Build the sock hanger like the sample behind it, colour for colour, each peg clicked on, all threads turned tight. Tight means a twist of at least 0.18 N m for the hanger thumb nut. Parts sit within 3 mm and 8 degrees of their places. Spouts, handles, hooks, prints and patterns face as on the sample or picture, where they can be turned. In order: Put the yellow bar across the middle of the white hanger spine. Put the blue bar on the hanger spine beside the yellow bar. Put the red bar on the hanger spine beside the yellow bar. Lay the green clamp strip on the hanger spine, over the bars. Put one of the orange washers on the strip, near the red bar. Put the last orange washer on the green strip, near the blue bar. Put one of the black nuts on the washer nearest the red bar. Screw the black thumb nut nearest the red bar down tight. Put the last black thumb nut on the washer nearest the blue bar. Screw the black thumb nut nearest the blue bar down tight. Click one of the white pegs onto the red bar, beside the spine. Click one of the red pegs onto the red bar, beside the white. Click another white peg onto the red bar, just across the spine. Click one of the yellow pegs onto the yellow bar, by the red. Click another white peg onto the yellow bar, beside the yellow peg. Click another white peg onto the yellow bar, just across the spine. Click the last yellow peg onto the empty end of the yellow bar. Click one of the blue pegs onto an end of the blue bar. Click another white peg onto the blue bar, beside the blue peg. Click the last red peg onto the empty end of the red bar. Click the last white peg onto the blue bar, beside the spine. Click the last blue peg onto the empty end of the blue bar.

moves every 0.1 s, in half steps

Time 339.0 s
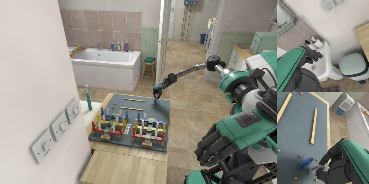C532 R538693529501600500414501550001t515535624i516558626m506544574r490540566l479539559e640622539 L551589315500600500600500510096t515512623i521394624m504394625r487393622l472396602e622606294

Rt501507497i501493497m500500497r500501498l500500498
R500498500t501511496i502489495r500500497l501500497
R500482500m500500497
R500460500t501511497m500500497r500500497l501501497
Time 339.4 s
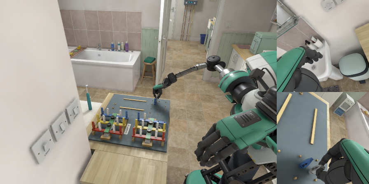C532 R538692529501600499414501550000t515536624i516557625m506544572r490540563l479539557e640621539 L551589315500600500600500510096t515512623i521394624m504394625r487393622l472396602e622606294

R501432498500498500500i502490497m500500497r500500497
R501416489500492500500m500500497l500500498
R500422467500476500500m500500497r500500497l500500498
R498440447500458500500
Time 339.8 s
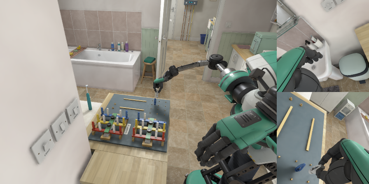C532 R538676526501600500410501543000t515537624i517557625m506544568r491540560l479540554e643618539 L551589315500600500600500510096t515512623i521394624m504394625r487393622l472396602e622606294

R495466435499448502500m500500497r500501497l500501498
R496488431499444502500
R496496429498444501500t502511496m500500497l500501498
R496498429498444501500m500500497r499501499
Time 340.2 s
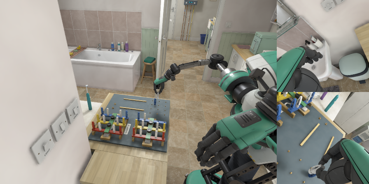C532 R538672511500600499400500505000t515537624i517557625m506544565r491541557l479541552e643618539 L551589315500600500600500510096t515512623i521394624m504394625r487393622l472396602e622606294

R496500429499444502500
R496500429499444502500
R496500429501444502500t502510497m500501500r500502499l500501500
R496500429501444502500
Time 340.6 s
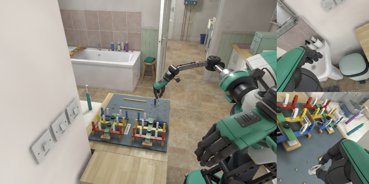C532 R537672496499600499407499464000t515537624i517557625m506545563r490542556l478541551e637622538 L551589315500600500600500510096t515512623i521394624m504394625r487393622l472396602e622606294

R496500429500444500500
R496500429500444500500
R496500429498444501500
R496500431499444502500
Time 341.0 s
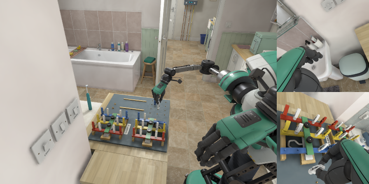C532 R536672482499600498426498433000t515537624i517557625m506545563r490543556l478542551e627629536 L551589315500600500600500510096t515512623i521394624m504394625r487393622l472396602e622606294

R496500431501444502500e441530478
R496504431501446502500e437528473
R495518435500450500500e440530470
R498534445498456501500
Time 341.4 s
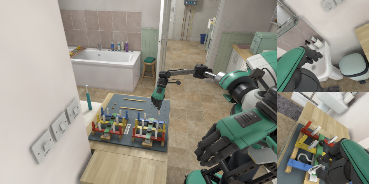C532 R535673466499600498463498407000t515537624i517557625m506545563r490543556l478542551e614636531 L551589315500600500600500510096t515512623i521394624m504394625r487393622l472396602e622606293

R499538465498472501500
R500536485500486500500
R501520496
hold
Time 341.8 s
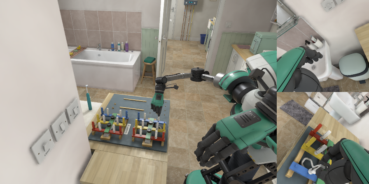C532 R535680461499600497477497403000t515537624i517557625m506545563r490543556l478542551e610640528 L551589315500600500600500510096t515512623i521394624m504394625r487393622l472396602e622606293

hold
hold
R499502502501504502500
R499504502
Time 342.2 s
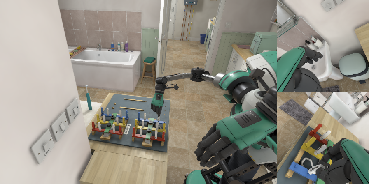C532 R535680461499600497476497403000t515537624i517557625m506545563r490543556l478542551e610640528 L551589315500600500600500510096t515512623i521394624m504394625r487393622l472396602e622606293

R501506502
R500506500500502500500
R500508500
R500508500
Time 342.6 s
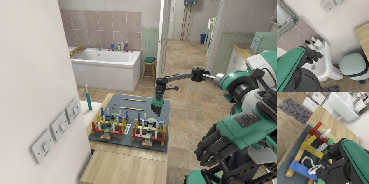C532 R535681461498600497474497403000t515537624i517557625m506545563r490543556l478542551e611640529 L551589315500600500600500510096t515512623i521394624m504394625r487393622l472396602e622606293

R500506500
hold
hold
R502506501500498500500t502512496i501487495
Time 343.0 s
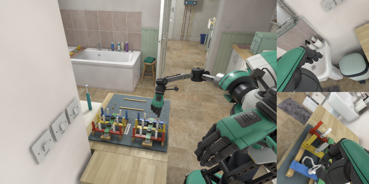C532 R535682461498600497474497403000t515537624i517557625m506545563r490543556l478542551e611640528 L551589315500600500600500510096t515512623i521394624m504394625r487393622l472396602e622606293

R502512501t503515495i502485494
R501516504501498502500
R501518504t503515494
R501520504
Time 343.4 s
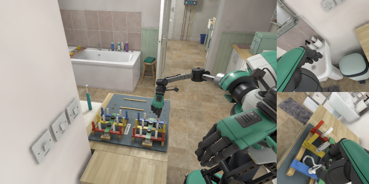C532 R535684461497600497476496403000t516537624i516557625m506545563r490543556l478542551e611640529 L552589315500600500600500510096t515512623i521394624m504394625r487393622l472396602e622606293

R501524504
R501528504
R501526504
R502526506t501514495
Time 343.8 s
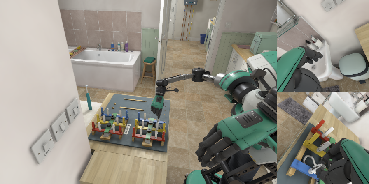C532 R535685461496600497475496403000t516538623i516557625m506545563r490543556l478542551e611641529 L552589315500600500600500510096t515512623i521394624m504394625r487393622l472396602e622606293

hold
hold
R501512502t501511497i502488496
R500500500502500499500t500504499i500496499
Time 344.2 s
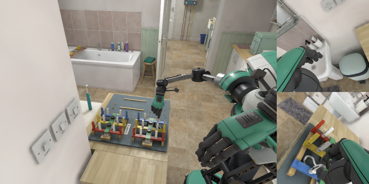C532 R535685461497600497475496403000t515537623i516558625m506545563r490543556l478542551e611641529 L552589315500600500600500510096t515512623i521394624m504394625r487393622l472396602e622606293

R500498500t500499500i500501500
R501496502t500501500i500501500
R501480502t500500499
R499460504t500499500i500501500
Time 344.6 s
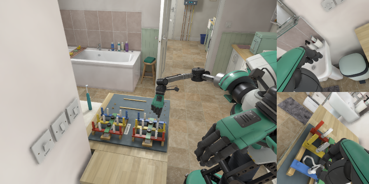C532 R535682461496600497476497403001t515537623i516559625m506545563r490543556l478542551e611640529 L551589315500600500600500510096t515512623i521394624m504394625r487393622l472396602e622606294

R498438517498504501500t500495500i499504500
R500430537499508498500t500494501i499505500m500498503r500498504l501498502
R501446566501516498500t500494501i499504500m500499504r500499503l500499503
R501472591501522498500m500499507r500498507l501498505
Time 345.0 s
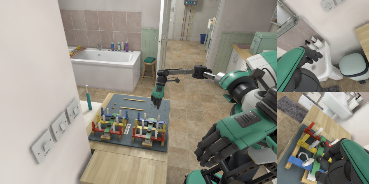C532 R535670472497600498467497406009t515531624i515564625m507544566r490542559l478541554e614636531 L551589315500600500600500510096t515512623i521394624m504394625r487393622l472396602e622606293

R500490601499524498500i500501500l500499504
R498498604501524498500t500498500m500500503r500500504
R499500606501526498500m500500502r500500502l500500502
R500500603501526498500m500500502r500500502
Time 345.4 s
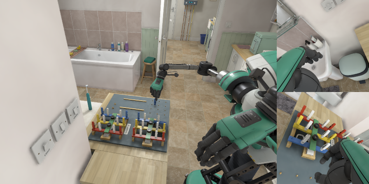C532 R534669494498600499450498413011t515528624i515565625m507544571r490541564l478540557e624630536 L551589315500600500600500510096t515512623i521394624m504394625r487393622l472396602e622606293

R500500603501524498500l500500502
R500504603501524496500m500500502
R499514599501524498500m500500502r500499501
R500530587501522498500l501499501
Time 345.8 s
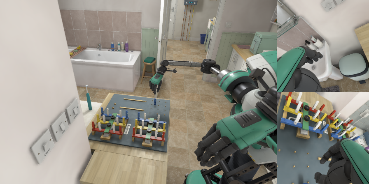C532 R534671516500600499435499424011t515528624i515565625m507543573r490540566l478540559e630627537 L551589315500600500600500510096t515512623i521394624m504394625r487393622l472396602e622606293

R501550558501514498500
R500564531502508499500
R499558513
R501542504
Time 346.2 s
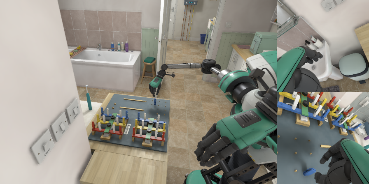C532 R534683522501600499431500427011t515528624i515565625m507543574r490540566l479539560e631627538 L551589315500600500600500510096t515512623i521394624m504394625r487393622l472396602e622606293

R500520500
R502506499
hold
hold
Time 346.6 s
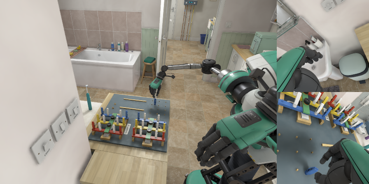C532 R535685522501600500431500427011t515528624i515565625m507543574r490540566l479539560e631627538 L551589315500600500600500510096t515512623i521394624m504394625r487393622l472396602e622606293

R499516498500502500500
R498532499t500502500i500498500
R498538499499502498500t500504500i500495500
R500532500
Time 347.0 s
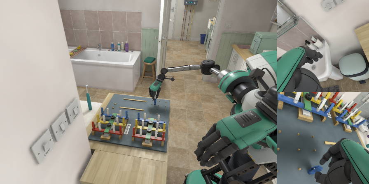C532 R534691522502600499430501428007t515531624i515562626m507544574r490540566l479539560e630629537 L551589315500600500600500510096t515512623i521394624m504394625r487393622l472396602e622606293

R500518500t500504500i500495500
Rt500503500i500495500
R501500498t500503500i501495500
Rt500503500i501495500
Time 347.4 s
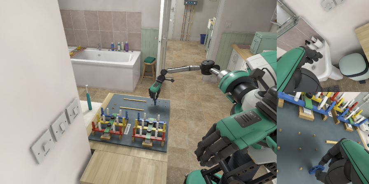C532 R534693522502600499430501428002t515534624i516557626m507544574r490540566l479539560e630629537 L551589315500600500600500510096t515512623i521394624m504394625r487393622l472396602e622606293

R500500500t500501500i500498499
Rt501505499i501494498r500501499l500500499
R500498500t501509497i501490496m500500497r500500497l500500497
R501484498t501512496i502489496l501500497
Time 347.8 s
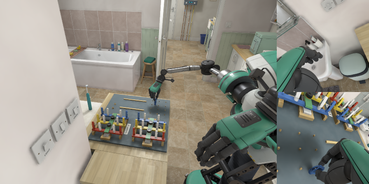C532 R534693522502600499430501428000t515535624i516556625m507544572r490540564l479539558e630629537 L551589315500600500600500510096t515512623i521394624m504394625r487393622l472396602e622606293

R503468489500498500500m500500497r500500497
R506464461500490500500t501512496i502488496m500500497r500500497l501501497
R511470433500482500500m500500497r500500497
R516478413498480501500m500500497r500500497l500500498
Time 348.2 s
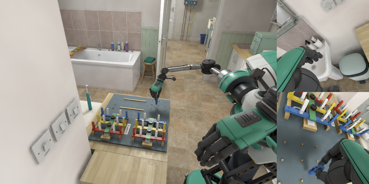C532 R536686512502600500437501422000t515535624i516556626m507544568r491540561l479540555e631628537 L551589315500600500600500510096t515512623i521394624m504394625r487393622l472396602e622606293

R517482407498478501500m500500497r500500497l500500498
R518484404498476501500
R518484402498476501500m500500497r500501498l500501498
R515484401498476501500
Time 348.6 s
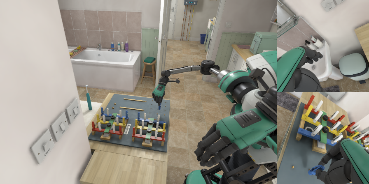C532 R540682491501600499451500413000t515535624i516556626m507544565r491540558l479540552e629629537 L551589315500600500600500510096t515512623i521394624m504394625r487393622l472396602e622606293

R515482401496476501500e471514493
R515482401497476503500m500501498r499501499l500501499
R516482403499476502500
R517488409498478501500
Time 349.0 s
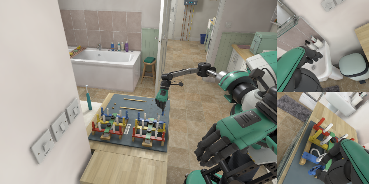C532 R543679472500600498466498406000t515535624i516556626m507545563r490541557l478541551e623633535 L551589315500600500600500510096t515512623i521394624m504394625r487393622l472396602e622606294

R514492420498480501500r500501499l500501499
R510502444498486501500
R505512465498492501500
R502512485
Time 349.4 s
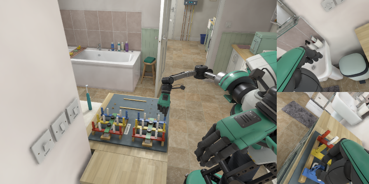C532 R545680459500600497476497403000t515535624i516556626m507545563r490542556l478542551e617636532 L551589315500600500600500510096t515512623i521394624m504394625r487393622l472396602e622606294

hold
hold
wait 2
R500504500499500498500
R498508501498500499500
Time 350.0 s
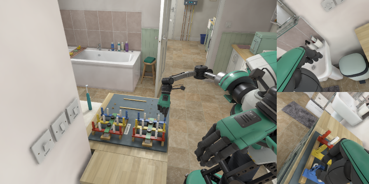C532 R545680459500600497476497403000t515535624i516556626m507545563r490542556l478542551e616637532 L551589315500600500600500510096t515512623i521394624m504394625r487393622l472396602e622606294

R498512501
R501512502
hold
hold
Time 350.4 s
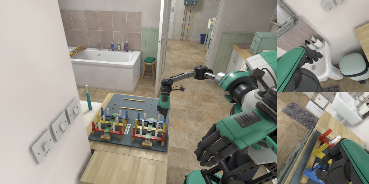C532 R545682459500600496476496403000t515535624i516556626m507545563r490542556l478542551e617637532 L551589315500600500600500510096t515512623i521394624m504394625r487393622l472396602e622606294

hold
R500506500502502499500t503515495i503484494r500501500
R500512500t503516494i503484493
R502516499
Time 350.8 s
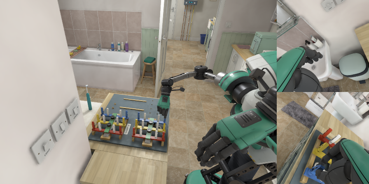C532 R545683459500600496475496403000t515535624i517555626m507545563r490542556l478542551e617637532 L551589315500600500600500510096t515512623i521394624m504394625r487393622l472396602e622606294

R502518501i502484493
R501522504
R502524506
R502528506
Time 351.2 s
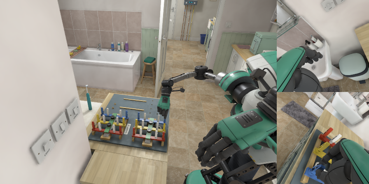C532 R545684459500600496475496403000t515536623i516556625m507545563r490543556l478542551e617638532 L552589315500600500600500510096t515512623i521394624m504394625r487393622l472396602e622606294

R501528504t501515495i503483493
R501526504
hold
hold
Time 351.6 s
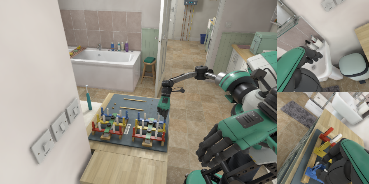C532 R545685459499600496475496403000t515536623i516556625m507545563r490543556l478542551e617638532 L552589315500600500600500510096t515512623i521394624m504394625r487393622l472396602e622606294

R501512502t501511496i502487495
R500500500500500500500t501504499i501495499
R500498500t500499500i500501500
R500496500
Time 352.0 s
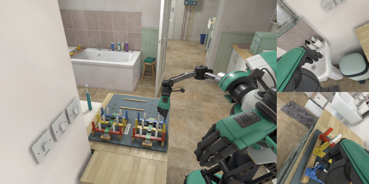C532 R545684459500600496475496403002t515535623i516557626m507545563r490543556l478542551e617638532 L551589315500600500600500510096t515512623i521394624m504394625r487393622l472396602e622606294

R499480502t500499500i500501500
R495460505t500499500i500501500
R486442518t500495500i499505500m500500501
R474434534502500499500t500489501i499512500m500501504r500498504l500499501
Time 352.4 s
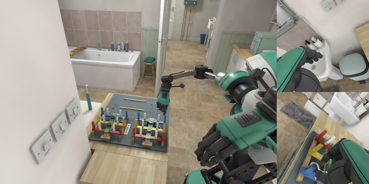C532 R543675462499600496475496403006t515532623i516560626m507545563r490543556l478542551e617636532 L551588315500600500600500510096t515512623i521394624m504394625r487393622l472396602e622606294

R460438552t500483501i499517500m500500505r500499504l501498505e481488492
R449452567502500499500i500514500m499499508r500498507l500498504e477492490
R441468575502500499500t500493500l501498506e469498485
R440482578504500499500t500498500m500499505r500499505e462500481
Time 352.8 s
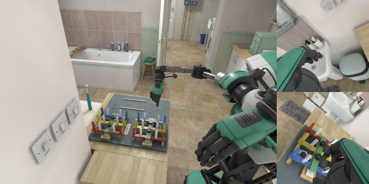C532 R532666476500600497475497403028t515517624i515576626m506544572r490540563l479539557e612635530 L551589315500600500600500510096t515512623i521394624m504394625r487393622l472396602e622606293

R436490579504500499500r500500502l501500504
R436496579m500500502r500500502l500500502
R441500575504500499500
R447504568
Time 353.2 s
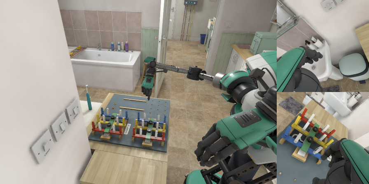C532 R519665493501600499475499403028t515517624i515577626m506544574r490540566l479539559e603635524 L551589315500600500600500510096t515512623i521394624m504394625r487393622l472396602e622606294

R465512547
R480518528
R491514513
R497506503502500501500
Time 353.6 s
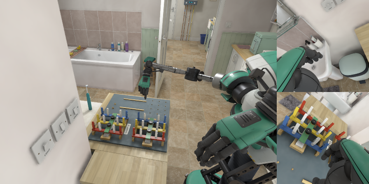C532 R514668498501600499475500403028t515517624i515577626m506544574r490540566l479539559e598635521 L551589315500600500600500510096t515512623i521394624m504394625r487393622l472396602e622606294

R500500500
hold
hold
hold
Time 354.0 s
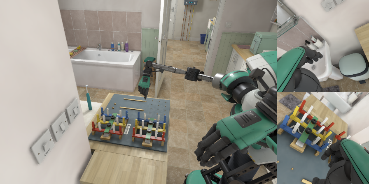C532 R514668498501600500475500403028t515517624i515577626m506544574r490540566l479539559e598635521 L551589315500600500600500510096t515512623i521394624m504394625r487393622l472396602e622606294

hold
hold
hold
hold
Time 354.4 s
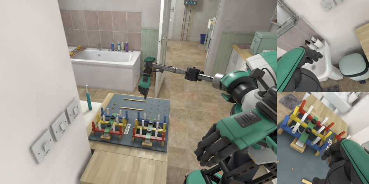C532 R514668498500600500475500403028t515517624i515577626m506544574r490540566l479539559e598635521 L551589315500600500600500510096t515512623i521394624m504394625r487393622l472396602e622606294

done
